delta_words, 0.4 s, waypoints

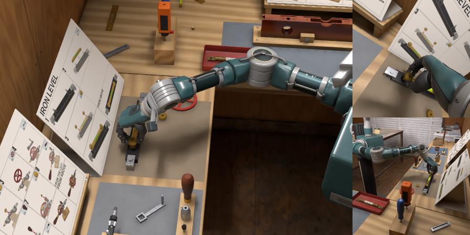R -153 1365 1163, 0 100 0, -99 0 17, 19, tips 14 29 124, 24 64 126, 6 61 125, -10 40 60, -21 39 54. Base. Camera 1426, -1 74 68, 100 1 0

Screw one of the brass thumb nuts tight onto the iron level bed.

R left 1 near 2 cw 22 close 14t503515496i498489497m500493497r500501497l500500498 B500500500
